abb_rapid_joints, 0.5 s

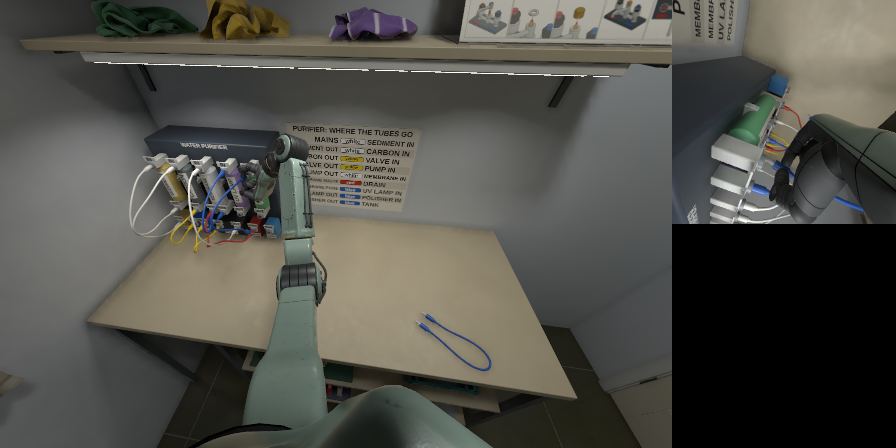R joints 47 55 78 45 -103 144, 720 -416 341, 97 24 -8, -11 8 -99, 0, tips 25 43 128, 25 67 131, 8 54 75, -14 52 67. Torso joints 570. Base. Head -54 43. Camera 78 -66 756, 43 -59 -68, -81 -59 0
MoveAbsJ [47.3,54.7,77.9,44.8,-103.3,144.4], vmax, fine, tool0;
g_MoveTo 0.0;
Set_thumb [25.4,42.6,128.5];
Set_index [24.6,66.8,131.0];
Set_middle [7.9,53.8,75.4];
Set_ring [-13.8,51.5,67.5];
Set_torso [569.9];
Set_base [0.0,0.0,0.0];
Set_head [-54.1,42.9];

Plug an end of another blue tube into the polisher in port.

MoveAbsJ [47.1,53.8,80.2,44.9,-104.1,145.5], vmax, fine, tool0;
Set_thumb [30.3,70.8,109.6];
Set_index [30.5,42.6,114.0];
Set_middle [7.9,53.8,75.5];
Set_ring [-13.8,51.5,67.6];
Set_base [0.1,0.0,0.0];
